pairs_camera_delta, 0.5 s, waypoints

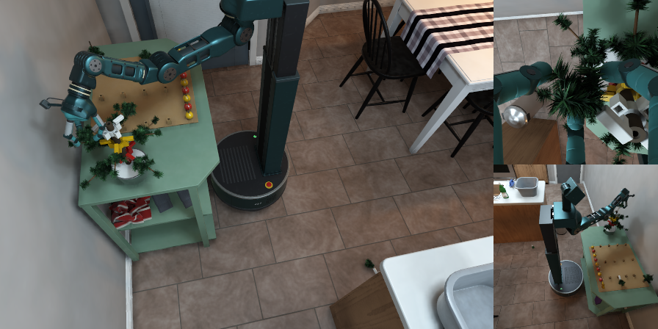R -532 -92 1074, -18 71 68, 35 -60 72, 51, tips 0 -34 152, 30 17 151, -28 16 152. Base. Camera 2048, 2 -53 -85

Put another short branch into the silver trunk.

position x=+0 y=+2 z=+2 rotation rx=-2.5 ry=-0.6 rz=+1.1 grip=-15 thumb thumb_x=+1 thumb_y=+14 thumb_z=-4 index index_x=-13 index_y=-16 index_z=-6 middle middle_x=+9 middle_y=-6 middle_z=-3 | base forward=+0 left=+0 turn_left=+0.0
